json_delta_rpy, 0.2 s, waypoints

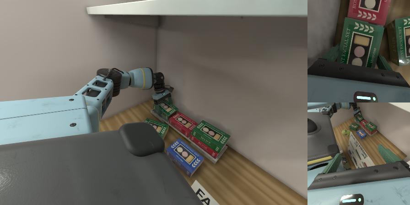R 247 -234 490, 22 78 -58, 96 -26 1, 110. L 510 560 56, 13 -36 -92, -98 -17 -8, 96. Base. Head 59 37. Camera 132 75 560, 41 69 -60, 86 -51 0

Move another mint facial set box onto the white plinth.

{"right": {"position": {"x": -0.1, "y": -0.5, "z": -0.1}}, "left": {"position": {"x": -0.7, "y": -0.5, "z": -8.3}, "rotation": {"roll": 0.0, "pitch": 0.0, "yaw": 0.1}, "grip": 0.76}}
